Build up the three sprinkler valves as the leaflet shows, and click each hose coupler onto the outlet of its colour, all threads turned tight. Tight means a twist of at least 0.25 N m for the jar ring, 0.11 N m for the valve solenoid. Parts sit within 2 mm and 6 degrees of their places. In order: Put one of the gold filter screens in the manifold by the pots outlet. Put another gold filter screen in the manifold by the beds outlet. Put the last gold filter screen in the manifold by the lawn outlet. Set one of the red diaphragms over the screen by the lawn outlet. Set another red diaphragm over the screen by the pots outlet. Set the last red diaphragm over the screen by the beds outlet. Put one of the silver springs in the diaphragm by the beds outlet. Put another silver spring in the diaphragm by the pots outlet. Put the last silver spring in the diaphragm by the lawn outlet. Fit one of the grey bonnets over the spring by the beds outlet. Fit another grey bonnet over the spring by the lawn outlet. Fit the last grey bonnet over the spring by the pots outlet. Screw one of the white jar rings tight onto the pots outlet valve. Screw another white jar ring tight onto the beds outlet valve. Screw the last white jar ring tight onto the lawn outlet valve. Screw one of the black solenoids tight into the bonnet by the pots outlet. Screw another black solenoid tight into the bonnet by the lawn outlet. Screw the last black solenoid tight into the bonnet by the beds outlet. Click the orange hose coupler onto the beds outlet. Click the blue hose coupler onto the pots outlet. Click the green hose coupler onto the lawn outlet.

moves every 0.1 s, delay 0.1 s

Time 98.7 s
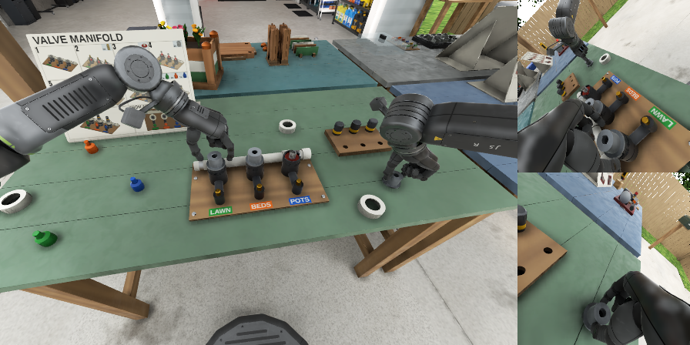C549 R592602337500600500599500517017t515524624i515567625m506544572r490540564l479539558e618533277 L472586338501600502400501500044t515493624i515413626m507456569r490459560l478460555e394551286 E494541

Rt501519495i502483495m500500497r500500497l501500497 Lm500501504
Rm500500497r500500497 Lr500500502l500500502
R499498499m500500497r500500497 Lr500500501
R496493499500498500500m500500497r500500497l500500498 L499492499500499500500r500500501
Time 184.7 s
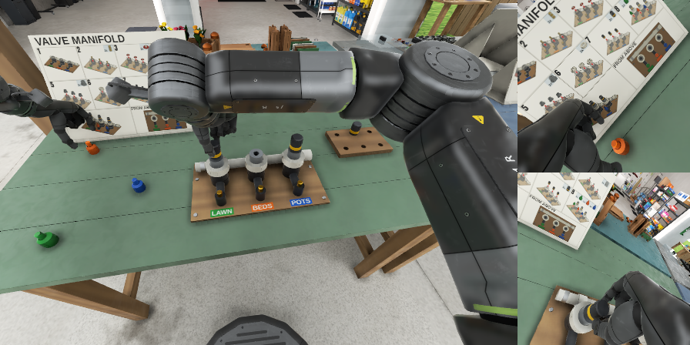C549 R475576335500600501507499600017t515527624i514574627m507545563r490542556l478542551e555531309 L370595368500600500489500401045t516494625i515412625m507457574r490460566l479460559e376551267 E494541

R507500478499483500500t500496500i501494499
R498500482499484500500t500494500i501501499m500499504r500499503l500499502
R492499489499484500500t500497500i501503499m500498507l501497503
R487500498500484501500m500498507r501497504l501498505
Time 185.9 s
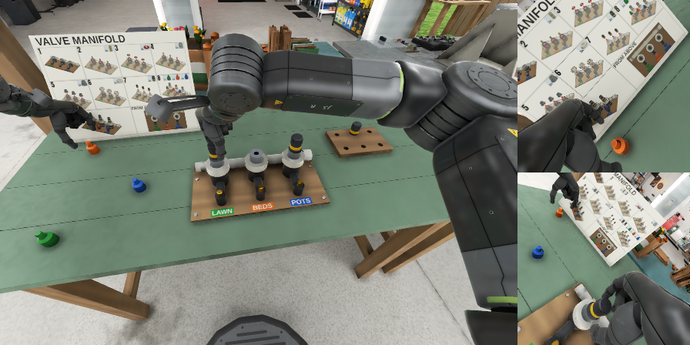C549 R476577336500600500446500584026t515521624i516580626m506543574r490540566l479539558e569537310 L370595368500600500489500401045t516494625i515412625m507457574r490460566l479460559e376551267 E494541

R518499489500485500500i499493500
R509499485500484500500i500490500
R500499485500484500500i502488500
R489499487500483500500i502489499
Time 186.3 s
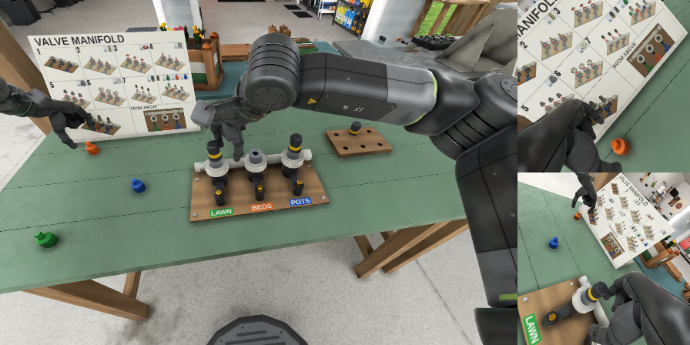C549 R483577333500600500429500570025t515521624i513577626m506543574r490540566l479539559e579540307 L370595368500600500489500401045t516494625i515412625m507457574r490460566l479460559e375551267 E494541

R482500492500483500500i502495499
R480501502499484500500i501501500
R484501511499484500500i500505501
R492501517500484500500i499508501
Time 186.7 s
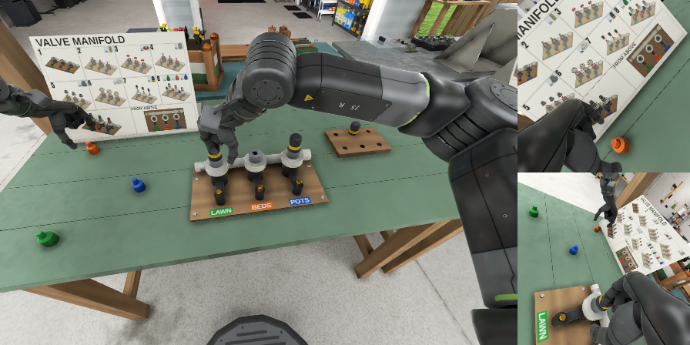C549 R476577331500600500415500552018t515521624i516564624m506543574r490540566l479539559e574543310 L370595369500600500489500401045t516494625i515412625m507457574r490460566l479460559e376551268 E494541

R499499519500486501500i499509501
R500499517500492501500i498509501
R496500511500497500500i498504501
R495499503
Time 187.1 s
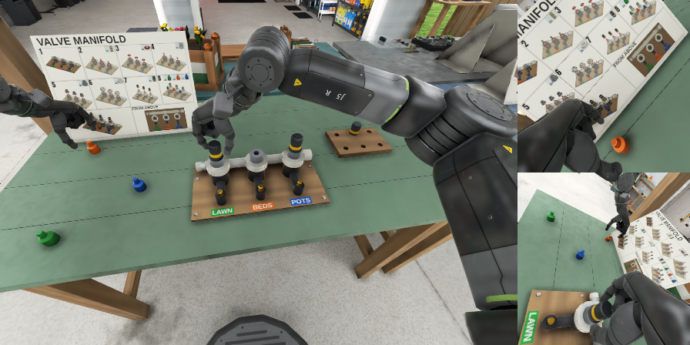C549 R475577338499600499407500537023t515521624i515575625m506543574r490540566l479539559e571545311 L370595369500600500489500401045t516494625i515412625m507457574r490460566l479460559e376551268 E494541

Ri500499500
Ri500497499
hold
Ri500498500
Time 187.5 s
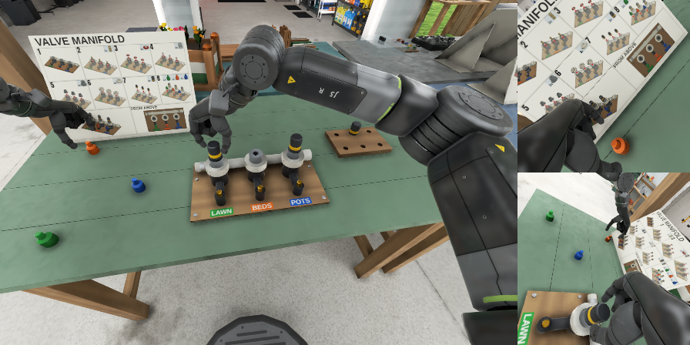C549 R473577338500600499407500537023t515521624i515574625m506543574r490540566l479539559e570545311 L370595368500600500489500401045t516494625i515412625m507457574r490460566l479460559e376551268 E494541

R503499499
R507499497
R512499498
R517499503
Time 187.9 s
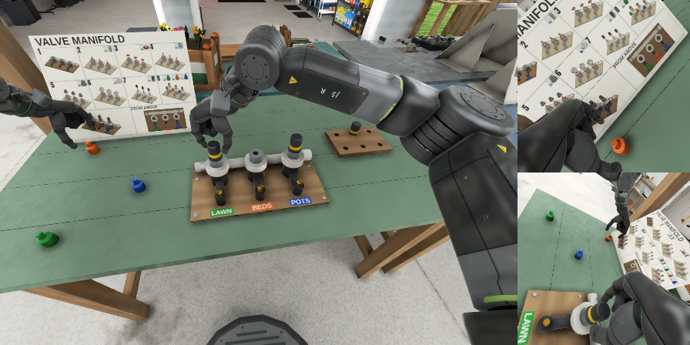C549 R474577337500600499407500537023t515521624i515573625m506543574r490540566l479539559e571545310 L370595368500600500489500401045t516494625i515412625m507457574r490460566l479460559e376551267 E494541

R521499504
R524500500i500493499
R519500491i501489499
R511499483i502488499e512496496
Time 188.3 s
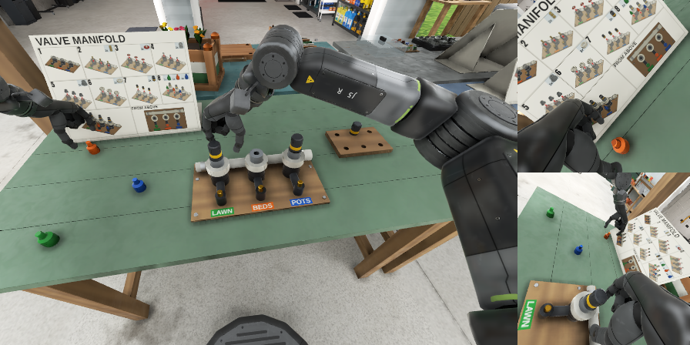C549 R481577339500600500407500538027t515521624i514580626m506543574r490540566l479539559e578546309 L370595368500600500489500401045t516494625i515412625m507457574r490460566l479460559e376551267 E494541

R499499480i502490499e502495499
R487499482
R480501490
R478502499i500504501
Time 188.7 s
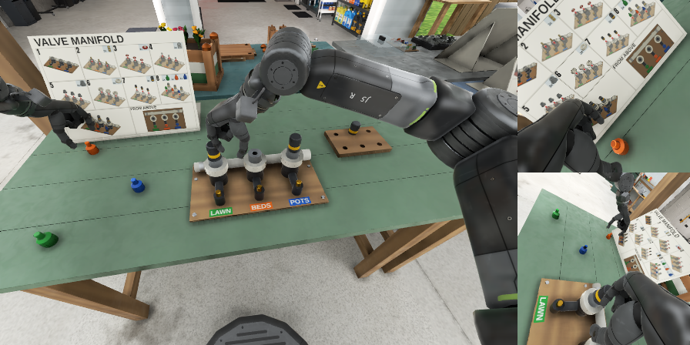C549 R481577333499600500407500538018t515520624i516564624m506543574r490540566l479539559e577544309 L369595368500600500489500401045t516494625i515412625m507457574r490460566l479460559e375551268 E494541

R483501508i500508502
R492501516i499511502
R497500517i498512502
R497501515i498510501
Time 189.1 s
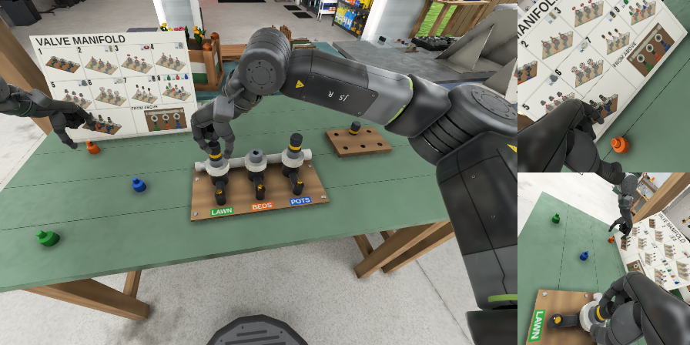C549 R475577334500600499407500536019t515521624i518567625m506543574r490540566l479539559e573544311 L370595369500600500489500401045t516494625i515412625m507457574r490460566l479460559e376551268 E494541

R495500507i498504500
Ri499500500
R499498498i500497500
hold
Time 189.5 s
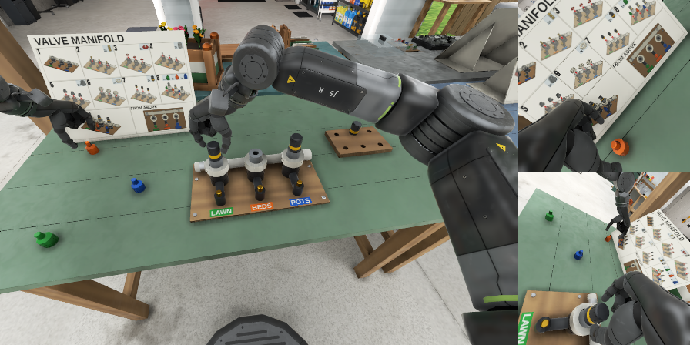C549 R473577338500600499407500537024t515521624i515576625m506543574r490540566l479539559e570544310 L370595368500600500489500401045t516494625i515412625m507457574r490460566l479460559e376551267 E494541

hold
Rt500502500i500497500
Rt500504500i500495500
Ri500495500
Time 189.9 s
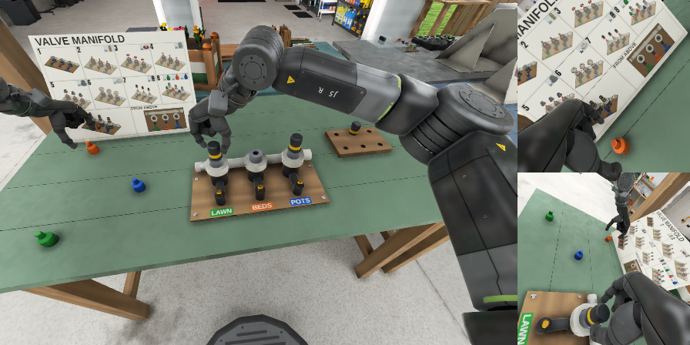C549 R473578338500600499407500537022t515521624i515572626m506543574r490540566l479539559e570544311 L370595368500600500489500401045t516494625i515412625m507457574r490460566l479460559e376551267 E494541

Rt500504501i500494500
Ri500494500
Rt500504500i500494500
Rt500506500i500499500
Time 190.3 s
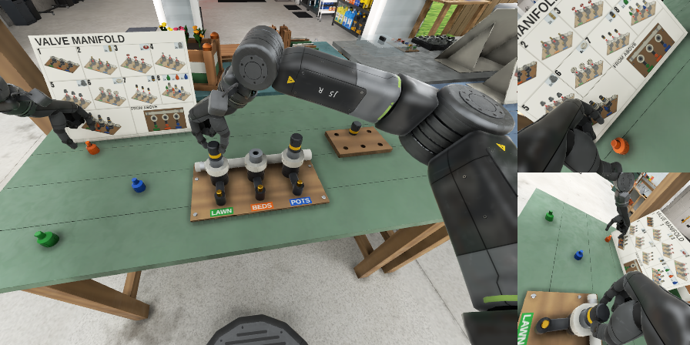C549 R473577338500600499407500537014t515526625i515566626m506543574r490540566l479539559e570544311 L370595368500600500489500401045t516494625i515412625m507457574r490460566l479460559e376551267 E494541

Rt500506498i500494498
Rt501515496i502484495m500500498r500501498l500500498
Rt502524491i504474490m500500497r500500497l501500497
Rt503527490i505472489m500500497r500500497
Rm500500497r500500497l501501497
Rm500500497r500500497
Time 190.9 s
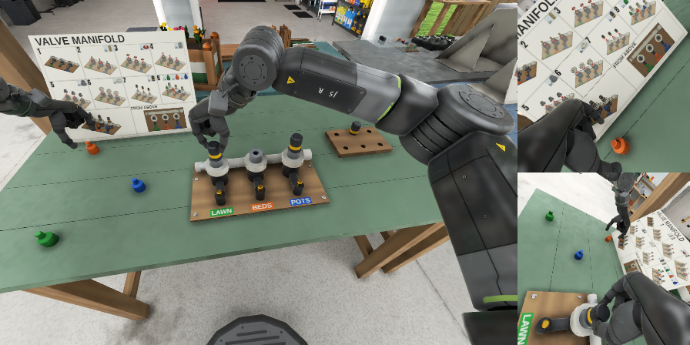C549 R473578338500600499407500537011t515528624i515564625m506543571r490540563l479539557e570544311 L370595368500600500489500401045t516494625i515412625m507457574r490460566l479460559e376551267 E494541

Rm500500497r500500497l500501498
R501498499500503500500m500500497r500500497l500500498
R501498499500518500500
R501498499501534500500m500500497r500501497l500501498
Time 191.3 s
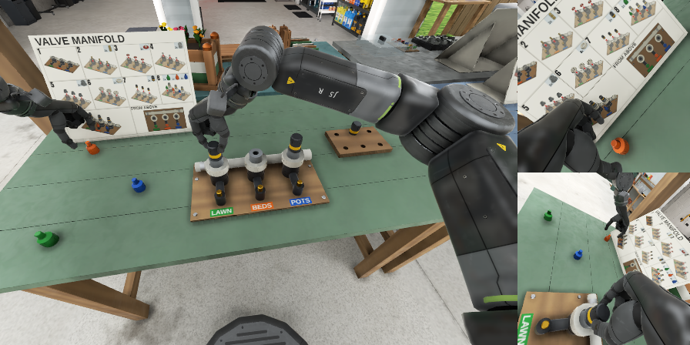C549 R473578338500600499411500546011t515528624i515565625m506544567r490540560l479540553e570543310 L370595368500600500489500401045t516494625i515412625m507457574r490460566l479460559e376551267 E494541

R501498498501543500500
R501498498500545500500t502526491m500500497r500501498l500501498
R501498499500545500500
R501498499500545500500
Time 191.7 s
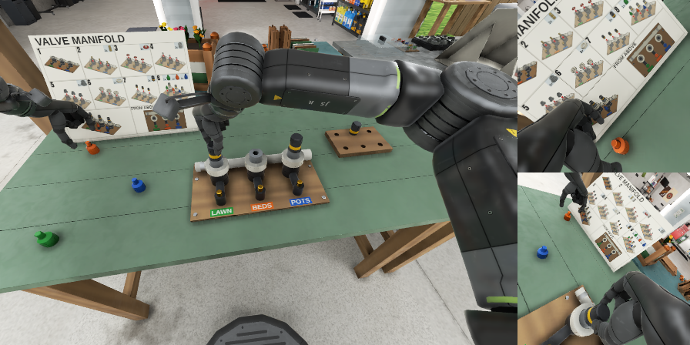C549 R473578338500600500454500589011t515528624i515565625m506544564r490541557l478541551e564535310 L370595368500600500489500401045t516494625i515412625m507457574r490460566l479460559e376551267 E494541

R501498499500545500500m500501499r499501499l500501499
R501498499500545500500
R501498498500545500500
R501498498500543500500m500501499r500501499e458484492
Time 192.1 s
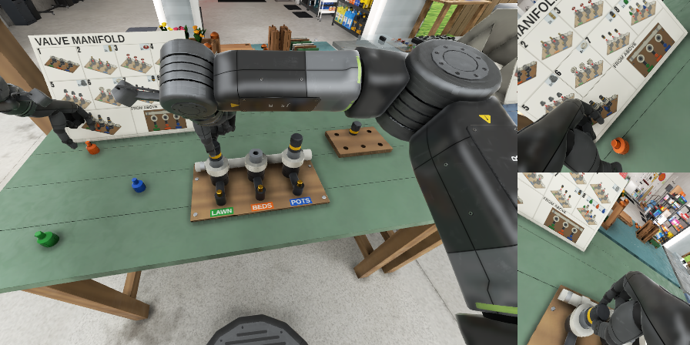C549 R473578338500600500516500599012t514528624i516565625m506545563r490542556l478542551e549530309 L370595368500600500489500401045t516494625i515412625m507457574r490460566l479460559e376551267 E494541

R501498498500536500500e465481490 Le501499502
R502498498500528500500
R502498498500523500500t507526491r500501500
R502498498500520500500
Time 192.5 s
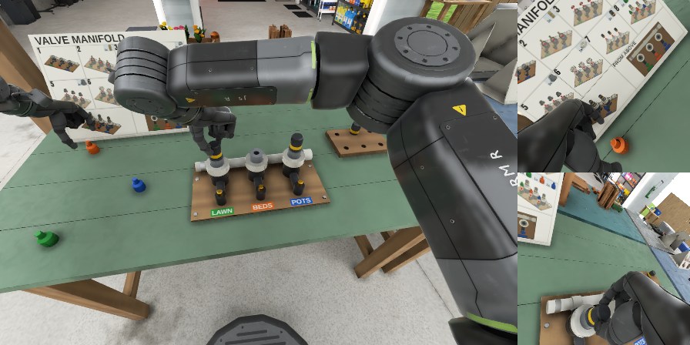C549 R473577338500600501553500585012t511529624i516565626m506545562r490543556l478542550e540525307 L370595368500600500489500401045t516494625i515412625m507457574r490460566l479460559e376551267 E494541

R502498497499513500500t509526491
hold
Rt510526491
hold
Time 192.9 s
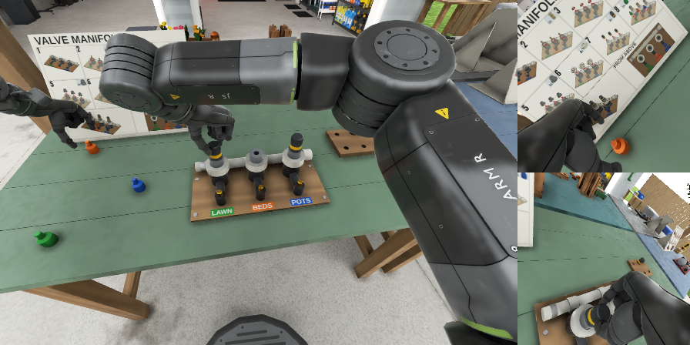C549 R473577338500600501565499576012t511529624i517564626m506545562r490543556l478542550e535526306 L370595368500600500489500401045t516494625i515412625m507457574r490460566l479460559e376550267 E494541

Rt511526490
R501499498500500500500
hold
Rt511527490
hold
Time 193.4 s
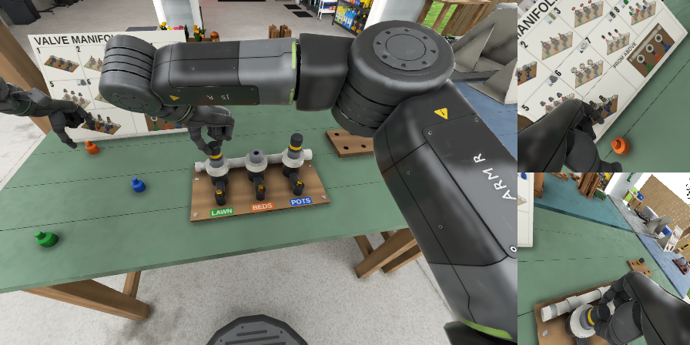C549 R473578338500600501566499576012t511529624i517564626m506545562r490543556l478542550e535526306 L370595368500600500489500401045t516494625i515412625m507457574r490460566l479460559e376550267 E494541

Rt507516496i501483495
R501498498t501503499i500497499
Rt500499500i500501500
Rt500499500i500501500
Rt500498500i500501500
Rt500498500i500502500
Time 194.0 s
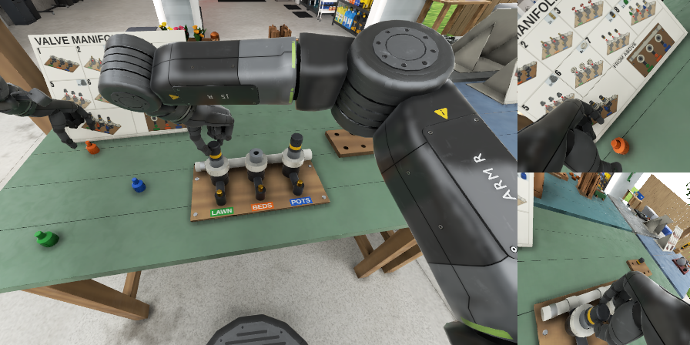C549 R473577338500600501566499576015t511526624i516568626m506545562r490543556l478542550e534526306 L370595368500600500489500401045t516494625i515412625m507457574r490460566l479460559e376550267 E494541

Rt501493500i500507500m500499503r500498502l500498502
Rt503492500i500509499m500498507r500497504l500499503
Ri499506499m500498508r500498507l501498506
Rt503497500m500499507l501499503
Ri499500500m500500505r500500504l501498503
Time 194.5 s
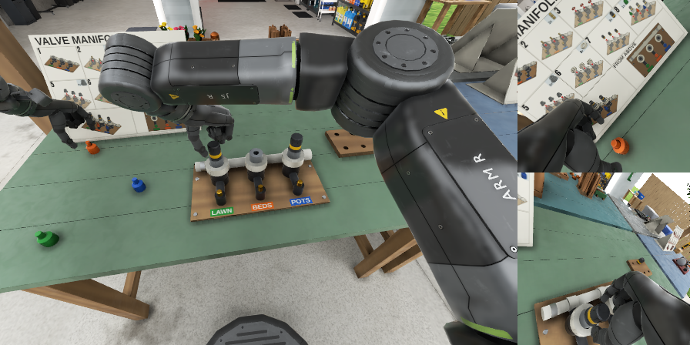C549 R473577338500600501565499576026t513519624i516576625m506543569r490540560l478540554e534526306 L370595368500600500489500401045t516494625i515412625m507457574r490460566l479460559e376551267 E494541

Rr500500502l501499503
R502495498r500500502
R502487498m500500501r500500502
R506480501500499500500l500500501
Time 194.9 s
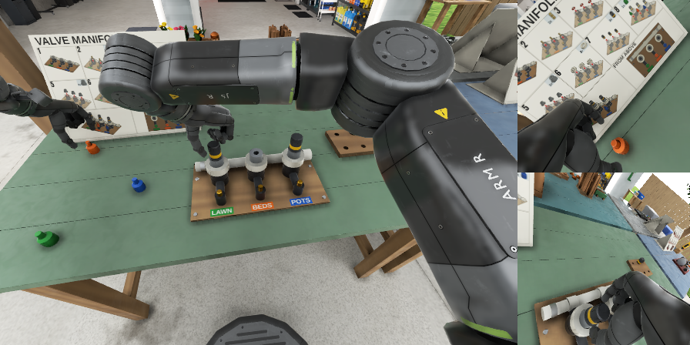C549 R473577338500600501565499576027t515518624i515576625m506543573r490540564l479539558e535526306 L370595368500600500489500401045t516494625i515412625m507457574r490460566l479460559e376551267 E494541

R518479508500498500500r500500501l500500501
R532482515500497501500e529482499
R544488520500496501500e540476496
R550494522500495500500e544481496
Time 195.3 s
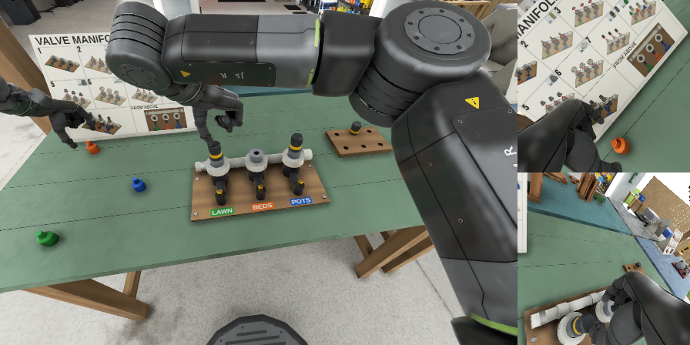C549 R480570341500600501564500577027t515518624i515576625m506543574r490540566l479539559e542521305 L370595368500600500489500401045t516494625i515412625m507457574r490460566l479460559e376551268 E494541

R551498522500495500500e544492498
R550499523500495500500e545499498
R550500523500495500500e544505498
R550500523500494500500
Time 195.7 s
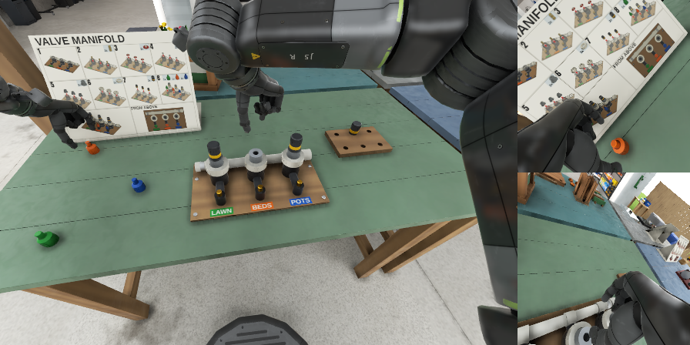C549 R499568351499600500558500582027t515518624i515576625m506543574r490540566l479539559e560516304 L370595368500600500489500401045t516494625i515412625m507457574r490460566l479460559e376551268 E494541

R551502523500494500500
R551504523500494500500
R550507522500494500500
R550510522501494500500
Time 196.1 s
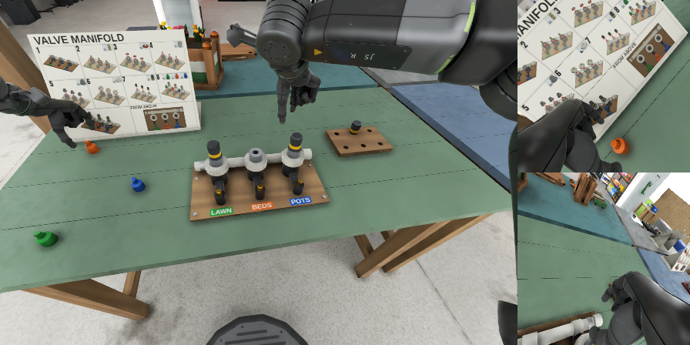C549 R522570362499600500550500587027t515518624i515576625m506543574r490540566l479539559e582520301 L370594368500600500489500401045t516494625i515412625m507457574r490460566l479460559e376550267 E494541

R549512523501495500500
R548513522500495500500
R548514522500494500500
R549515522501494500500
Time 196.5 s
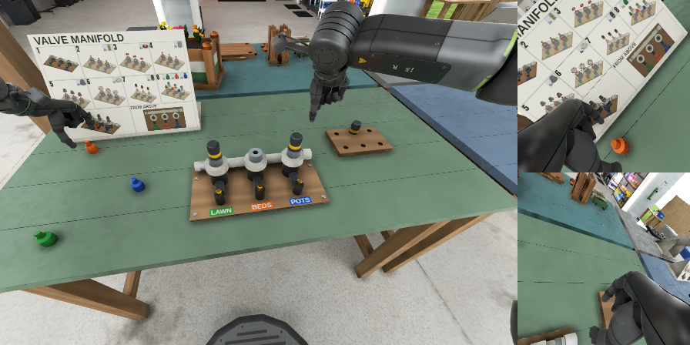C549 R540574370499600500544500590027t515518624i515576625m506543574r490540566l479539559e592525298 L370594368500600500489500401045t516494625i515412625m507457574r490460566l479460559e376550267 E494541

R549516522501495500500
R548515522501495500500
R548515522500495500500
R546514521500496500500
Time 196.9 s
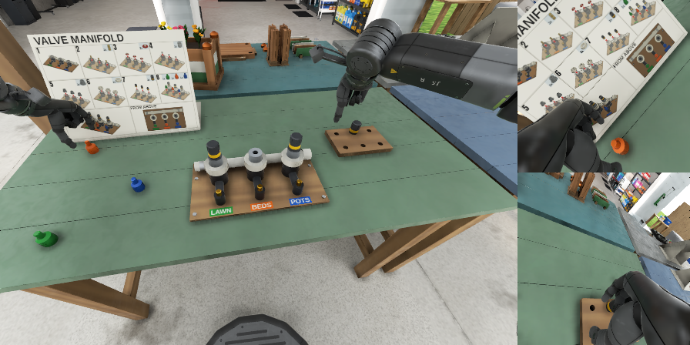C549 R562582381500600500535500594027t515518624i515576625m506543574r490540566l479539559e603533293 L370594368500600500489500401045t516494625i515412625m507457574r490460566l479460559e376550267 E494541

R544514520501496500500
R537513516501497500500
R525512510501498500500
R514510505
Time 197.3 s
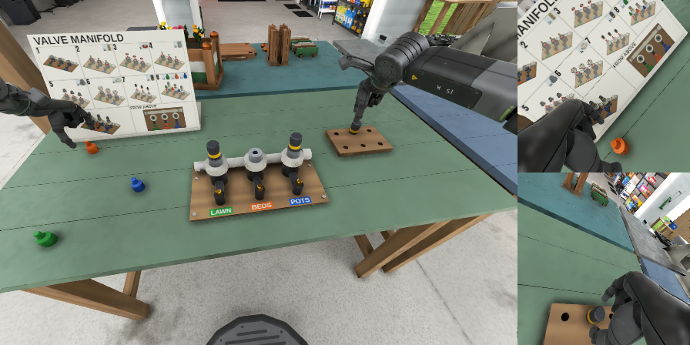C549 R577587388499600500531500595027t515518624i515576625m506543574r490540566l479539559e605537292 L370594368500600500489500401045t516494625i515412625m507457574r490460566l479460559e375550267 E494541

R506505502
R501501500
hold
hold
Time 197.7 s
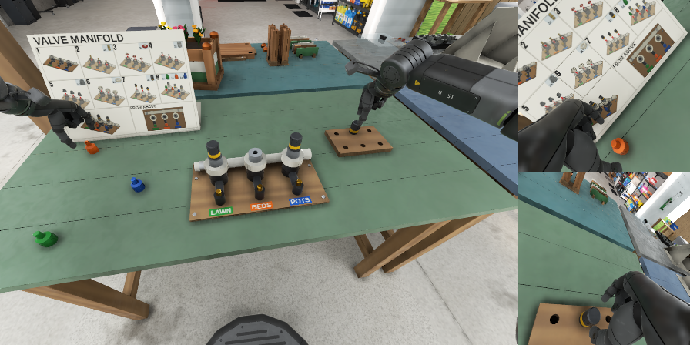C549 R581590390499600500530500595027t515518624i515576625m506543574r490540566l479539559e606539293 L370594368500600500489500401045t516494625i515412625m507457574r490460566l479460559e375550267 E494541

hold
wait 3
R499499499
hold
hold
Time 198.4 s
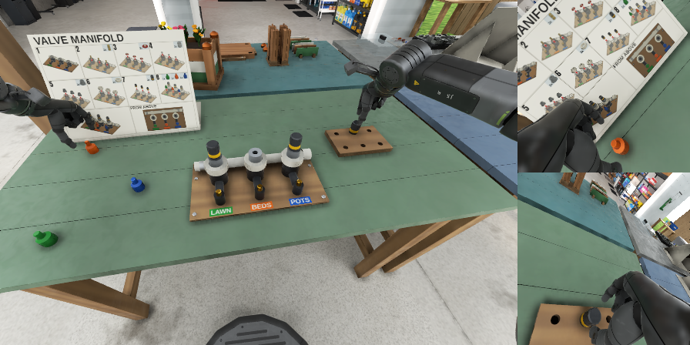C549 R580590390500600501530500595027t515518624i515576625m506543574r490540566l479539559e605539293 L370594368500600500489500401045t516494625i515412625m507457574r490460566l479460559e375550267 E494541

hold
R501503498499499500500
R502507498
R502510499
R501512499
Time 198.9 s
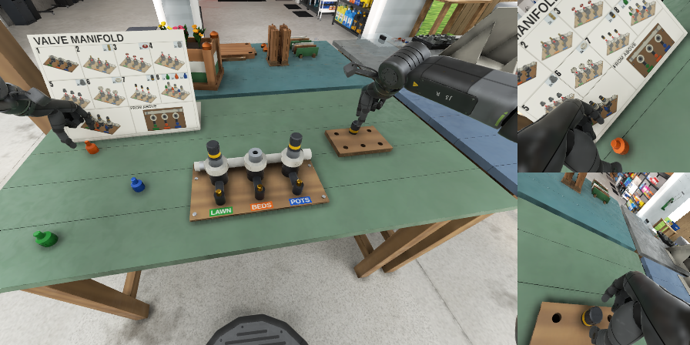C549 R580592389500600500529500596027t515518624i515576625m506543574r490540566l479539559e605540293 L370594368500600500489500401045t516494625i515412625m507457574r490460566l479460559e375550267 E494541

R501511499
R500508499
R500503499
hold
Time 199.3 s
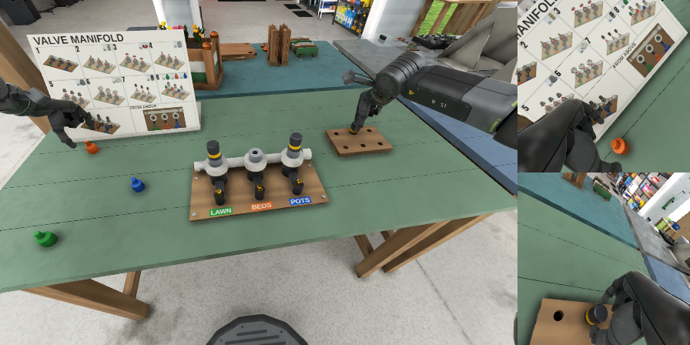C549 R581597389500600500529500596027t515518624i515576625m506543574r490540566l479539559e606542293 L370594368500600500489500401045t516494625i515412625m507457574r490460566l479460559e375550267 E494541

hold
Rt500502500i500498500
Rt500504500i500496500
Ri500496500
Rt500504500i500496500
Rt500503500i500496500
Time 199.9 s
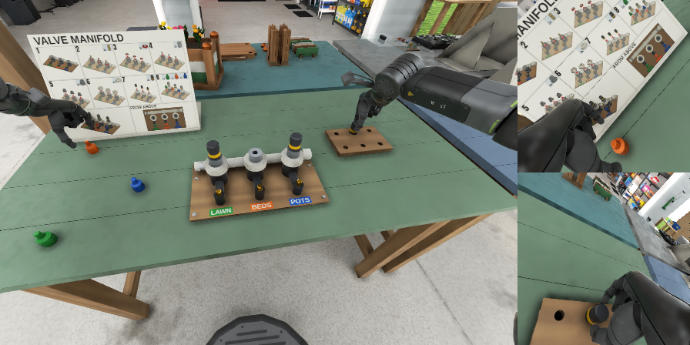C549 R581597389500600500529500596022t515521624i515572625m506543574r490540566l479539559e606542293 L370594368500600500489500401045t516494625i515412625m507457574r490460566l479460559e375550267 E494541

Rt500503500i500496500
Rt500503500i500496500
Rt500503500i500496500
Rt500503500i500496500
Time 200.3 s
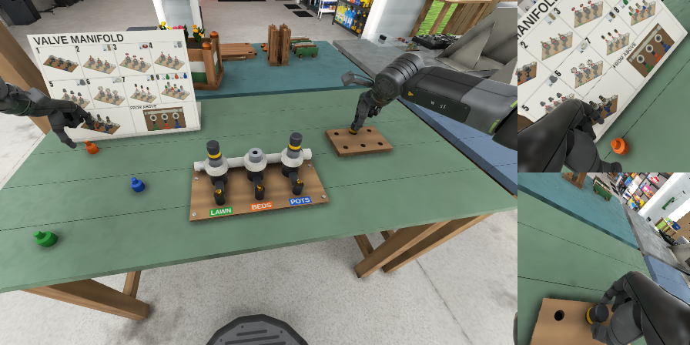C549 R581597389500600500529500596015t515525624i515567625m506543574r490540566l479539559e606542293 L370594368500600500489500401045t516494625i515412625m507457574r490460566l479460559e375550267 E494541

Rt500503500i500496500
Rt500500501i500499500
Rt500505499i500494498m500500499r500500499
Rt501511497i501489497m500500497r500500497l500500498
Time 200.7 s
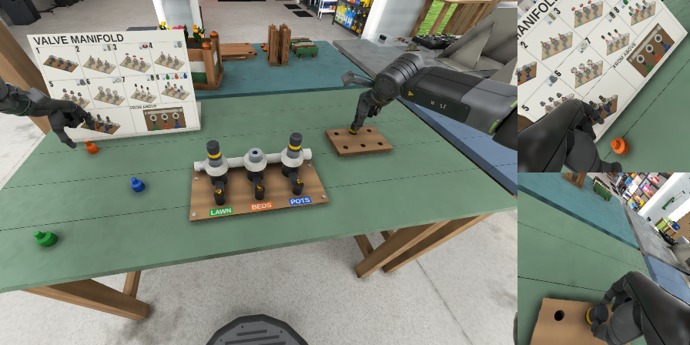C549 R581597389500600500529500596015t515525625i515566626m506543574r490540566l479539559e606542293 L370594368500600500489500401045t516494625i515412625m507457574r490460566l479460559e375550267 E494541

Rt501514496i502487496l501500497
R500498499m500500497r500500497
R499491498500499500500t501514496i502486496m500500497r500500497l501501497
R495482496500497500500m500500497
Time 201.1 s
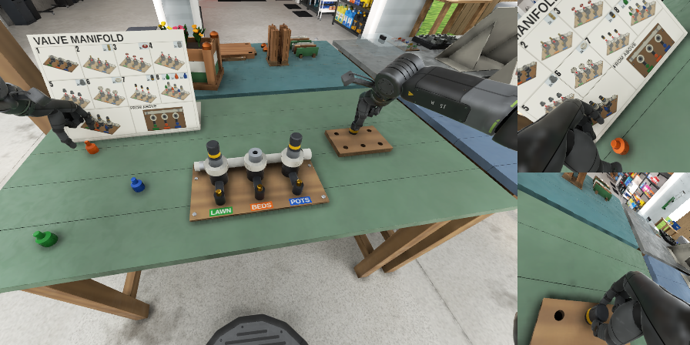C549 R580596389500600499529501596012t515527624i516565625m507543570r490540562l479539556e606541293 L370594368500600500489500401045t516494625i515412625m507457574r490460566l479460559e375550267 E494541

R483474492500493500500m500500497r500500497l500500498
R470472486500489500500m500500497r500500497l500500498
R460471482500486500500
R455471480500483500500m500500497r500501497l500501498
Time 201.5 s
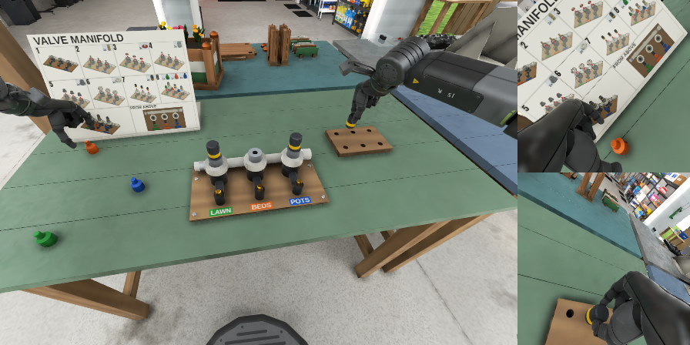C549 R570586385500600500515500599012t515527624i515565625m507543566r490540559l479539553e606537292 L370594368500600500489500401045t516494625i515412625m507457574r490460566l479460559e375550267 E494541

R454472480500482500500e495486501
R454474480500481500500
R455476479500480500500m500501498r499501499l500501499
R456480478500480500500
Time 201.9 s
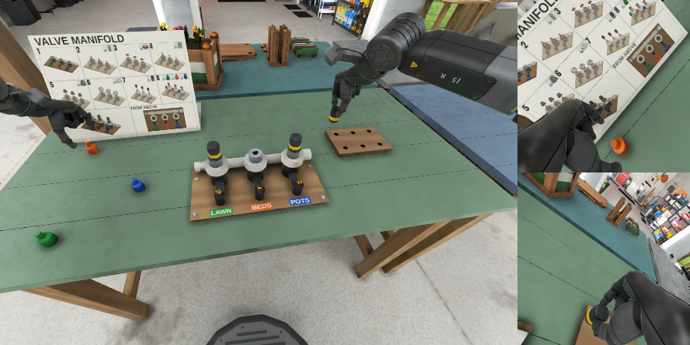C549 R551576377501600500488500599012t515527624i515565625m507544564r490541557l479540552e604533292 L370595368500600500489500401045t516494625i515412625m507457574r490460566l479460559e376551267 E494541

R456484477500481501500
R456489476500481501500m500501500r500502499l500501500
R456492475500480501500
R456496474500480500500e488495507
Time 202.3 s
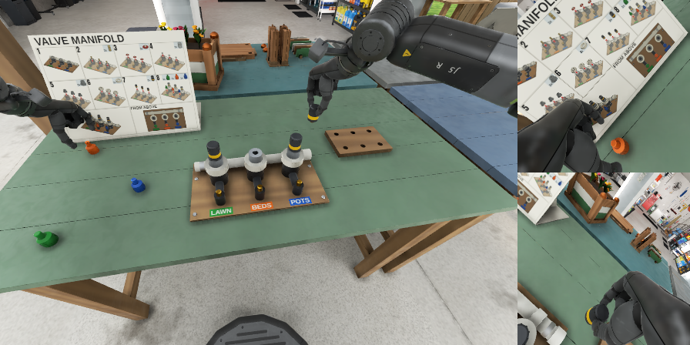C549 R534571369500600500465500594013t515527624i515565625m507545563r490543556l478542551e602531293 L370595368500600500489500401045t516494625i515412625m507457574r490460566l479460559e376551267 E494541

R454498472500480500500
R454498470500481500500
R454498468500482501500
R456499466500482501500
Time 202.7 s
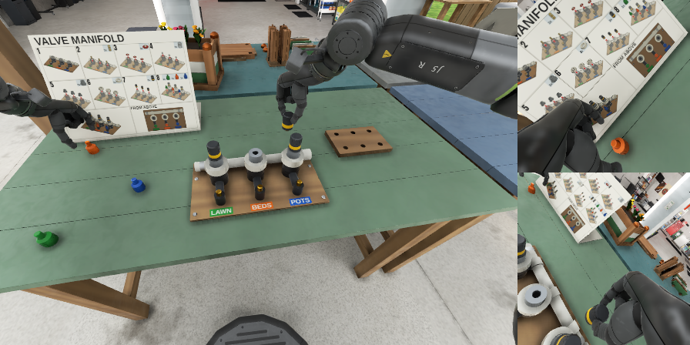C549 R515570357501600500440500580013t515527624i515565625m507545563r490543556l478542551e598530296 L370595368500600500489500401045t516494625i515412625m507457574r490460566l479460559e376551267 E494541

R460500465499484501500
R467501467500487500500
R478505475500491500500
R488508485500495500500
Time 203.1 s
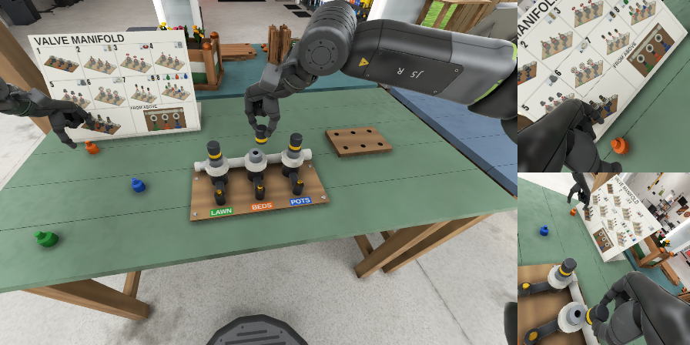C549 R499572343501600501424500565013t515527624i515565625m507545563r490543556l478542551e591530300 L370595368500600500489500401045t516494625i515412625m507457574r490460566l479460559e376551267 E494541

R496506493e498500502
R500502498500499501500e499499500
hold
hold
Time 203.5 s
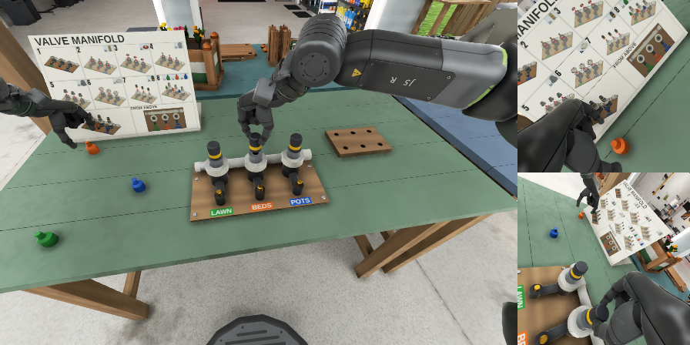C549 R497574342500600500422500563013t515527624i515565625m507545563r490543556l478542551e591530300 L370595368500600500489500401045t516494625i515412625m507457574r490460566l479460559e376551267 E494541

hold
hold
hold
R502499499
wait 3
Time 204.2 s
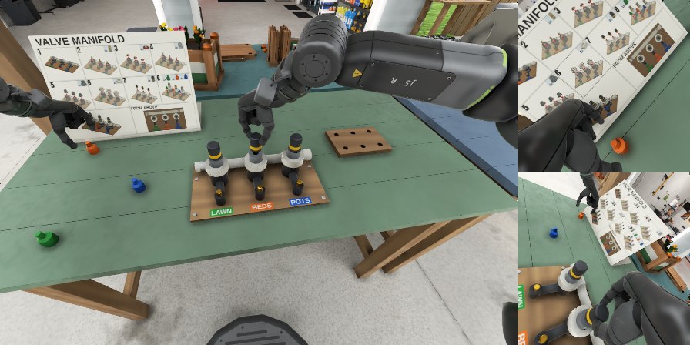C549 R497574342500600500422500563013t515527624i515565625m507545563r490543556l478542551e591530300 L370595368500600500489500401045t516494625i515412625m507457574r490460566l479460559e376551268 E494541

Lt500496500i500506500
Lt500490500i500511500
Lt500489500i500512500
Lt500490500i500512500
Lt499491500i500507500
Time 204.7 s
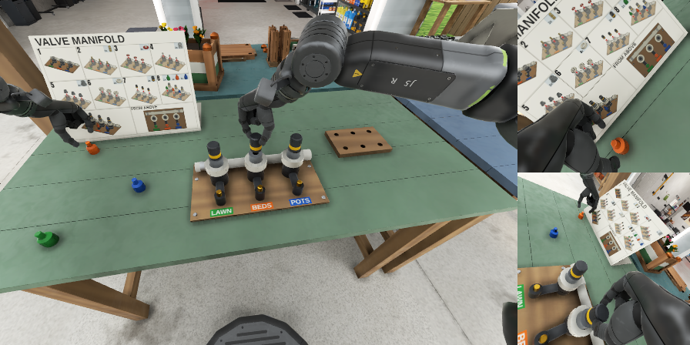C549 R497574342500600500422500563013t515527624i515565625m507545563r490543556l478542551e591530300 L370595368500600500489500401027t516483625i515425625m507457574r490460566l479460559e376551268 E494541

Lt500491500i500505500
Lt500500499i500503500
Lt501496499i501510499m500500499r500500499l500500499
Lt500500499i500501500m499500500r500500501l500501501
